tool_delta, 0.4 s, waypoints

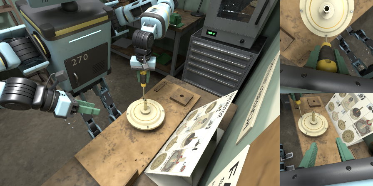R -171 405 344, 73 63 28, 57 -34 -75, 46. L 8 482 595, 0 100 1, -99 0 13, 32. Base. Camera 694, -1 69 72, 100 2 0

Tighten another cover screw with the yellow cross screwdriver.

R500500500 L499501503499501607469 B500500500
